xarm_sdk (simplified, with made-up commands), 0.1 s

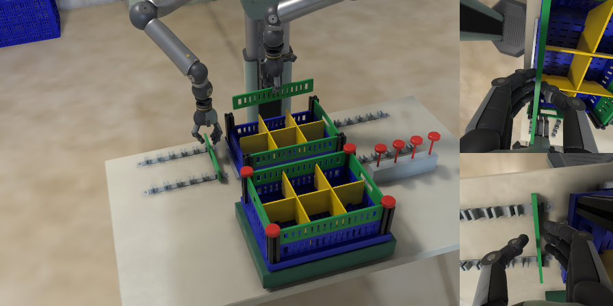R 442 -335 88, 0 0 -100, -15 99 0, 26, tips 0 -23 145, 23 21 147, 0 21 146, -23 21 147. L 357 -59 234, -7 0 -100, 98 19 -6, 2, tips 0 12 144, 23 -7 146, 0 -7 146, -23 -7 146. Base. Camera 1978 -348 1314, -76 5 -65, 11 99 -6
right.set_servo_cartesian([441.5, -335.4, 88.5, 180.0, 0.1, -171.5])
right.set_gripper_position(174)
right.move_thumb(0.0, -22.6, 145.0)
right.move_index(23.0, 21.1, 146.7)
right.move_middle(0.0, 21.0, 146.3)
right.move_ring(-23.0, 21.0, 146.5)
left.set_servo_cartesian([356.6, -58.8, 233.6, -176.3, -0.8, 101.1])
left.set_gripper_position(12)
left.move_thumb(0.0, 12.4, 143.8)
left.move_index(23.0, -6.9, 146.5)
left.move_middle(0.0, -7.1, 145.6)
left.move_ring(-23.0, -7.0, 146.1)
base.move(0.0, 0.0, 0.0)

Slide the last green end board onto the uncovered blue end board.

right.set_servo_cartesian([442.1, -334.3, 88.4, 180.0, 0.0, -171.6])
right.move_thumb(0.0, -22.7, 145.0)
right.move_index(23.0, 21.4, 146.1)
right.move_middle(0.0, 21.5, 146.1)
right.move_ring(-23.0, 21.5, 146.3)
left.set_servo_cartesian([355.0, -65.7, 219.6, -176.2, -0.2, 98.6])
left.set_gripper_position(0)
left.move_thumb(0.0, -13.6, 129.7)
left.move_index(23.0, 11.0, 137.5)
left.move_middle(0.0, 7.7, 138.6)
left.move_ring(-23.0, 8.8, 138.3)
